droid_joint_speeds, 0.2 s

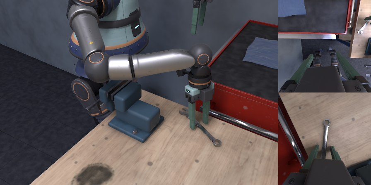R joints 68 46 -64 84 -116 94 -114, 537 -314 17, 15 -9 -98, -56 -83 -1, 40. L joints 109 8 -84 82 -72 100 -103, 411 -13 206, 0 0 -100, 0 -100 0, 80. Torso joints 354. Camera 656 -945 597, -38 71 -60, 88 47 0

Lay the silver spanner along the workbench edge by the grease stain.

[-0.01, 0.00, -0.01, -0.01, -0.01, -0.02, 0.00, 0.50, 0.00, 0.00, 0.00, 0.00, 0.00, 0.00, 0.00, 0.00, 0.000]
